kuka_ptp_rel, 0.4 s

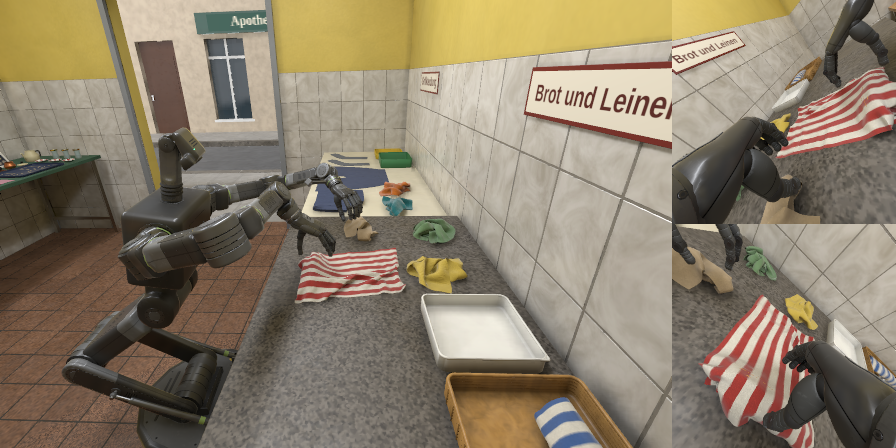R joints 125 31 -98 113 -107 81 -96, 509 -63 90, 2 0 -100, 100 1 2, 80, tips 15 -1 124, 21 94 126, 4 94 126, -12 95 122, -28 96 107. L joints 92 48 -64 82 113 -55 -35, 628 168 105, 20 -36 -91, -45 79 -41, 50, tips 15 -14 125, 21 -79 125, 4 -79 125, -13 -80 122, -28 -81 109. Torso joints 169. Base. Camera 564 -1005 604, 1 91 -41, 100 -3 -3

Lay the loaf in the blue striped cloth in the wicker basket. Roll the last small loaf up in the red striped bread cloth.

R: PTP_REL {A1 -0.85, A2 0.25, A3 -0.53, A4 2.06, A5 -1.35, A6 0.28, A7 3.08}
R: GRIP(89.8)
R: SET_thumb({thumb_x -0.1, thumb_y -5.3, thumb_z 0.0})
R: SET_index({index_x 0.2, index_y 4.7, index_z 0.6})
R: SET_middle({middle_x 0.0, middle_y 4.8, middle_z 0.0})
R: SET_ring({ring_x -0.1, ring_y 5.2, ring_z 0.1})
R: SET_little({little_x -0.3, little_y 3.6, little_z -1.5})
L: GRIP(50.6)
